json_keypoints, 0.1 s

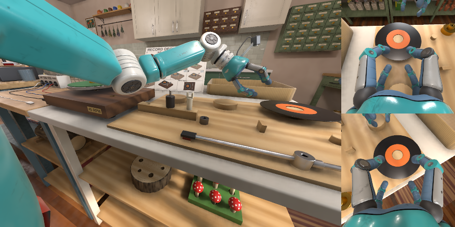R 635 -104 97, 16 73 -67, 58 -62 -53, 76, tips 0 -45 123, 44 0 123, 0 45 123, -45 0 123. L 623 84 90, 21 -80 -56, -58 -56 59, 49, tips 0 31 123, 32 0 123, 0 -31 123, -32 0 123. Base. Head 40 23. Camera 149 60 156, 70 59 -40, 65 -76 0
{"right": {"points": [614.8, -191.1, 177.2, 606.6, -74.2, 122.8, 662.4, -133.4, 71.8], "thumb": [0.0, -44.7, 123.2], "index": [44.4, 0.0, 123.5], "middle": [0.0, 44.7, 123.2], "ring": [-44.7, 0.0, 123.3]}, "left": {"points": [598.0, 179.9, 157.0, 603.3, 64.2, 110.1, 643.6, 103.5, 69.3], "thumb": [0.0, 31.4, 123.4], "index": [31.5, 0.0, 123.2], "middle": [0.0, -31.5, 123.1], "ring": [-31.6, 0.0, 123.2]}, "base": [0.0, 0.0, 0.000], "head": [0.701, 0.405]}

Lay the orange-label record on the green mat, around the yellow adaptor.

{"right": {"points": [615.7, -190.4, 175.3, 607.2, -73.0, 121.9, 663.5, -131.7, 70.5], "thumb": [0.0, -44.9, 123.2], "index": [44.8, 0.0, 123.5], "middle": [0.0, 44.6, 123.4], "ring": [-45.2, 0.0, 123.4]}, "left": {"points": [598.5, 176.8, 152.4, 603.2, 60.1, 107.8, 644.3, 98.4, 66.5], "thumb": [0.0, 30.9, 122.9], "index": [31.0, 0.0, 123.0], "middle": [0.0, -31.6, 123.1], "ring": [-31.1, 0.0, 123.0]}, "head": [0.700, 0.405]}
